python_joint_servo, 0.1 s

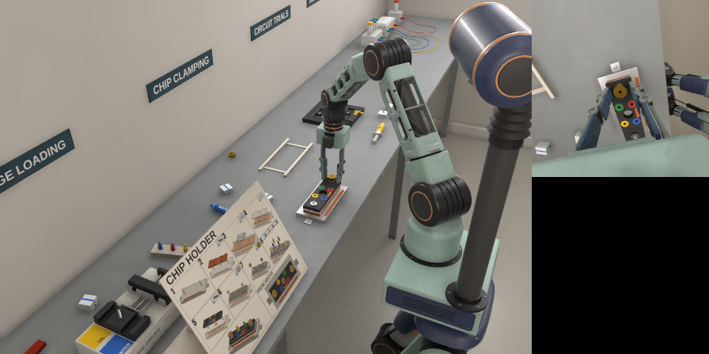R joints 36 37 -5 97 4 47 48, 429 -329 72, -1 0 -100, -100 1 1, 41. Torso joints 388. Base. Camera -97 1028 1011, 42 -73 -55, -88 -48 -4
arm.servo_j([0.623, 0.644, -0.089, 1.696, 0.073, 0.812, 0.837])
arm.gripper.move(0.041)
torso.move(0.388)
base.move(0.000, 0.000, 0.000)

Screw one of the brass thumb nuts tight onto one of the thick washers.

arm.servo_j([0.727, 0.643, 0.054, 1.698, -0.050, 0.808, 0.444])
